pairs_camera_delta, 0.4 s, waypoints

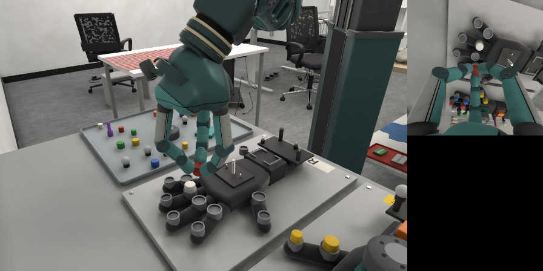R -8 39 393, 2 88 47, 95 -17 27, 11, tips 0 -13 152, 12 7 152, -12 7 152. Base. Camera 332, -3 -88 -47

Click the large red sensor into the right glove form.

position x=+0 y=+16 z=+8 rotation rx=-0.2 ry=+0.5 rz=+0.2 grip=-11 thumb thumb_x=+0 thumb_y=+17 thumb_z=-10 index index_x=-24 index_y=-14 index_z=-16 middle middle_x=+22 middle_y=-13 middle_z=-15 | base forward=+0 left=+0 turn_left=+0.0
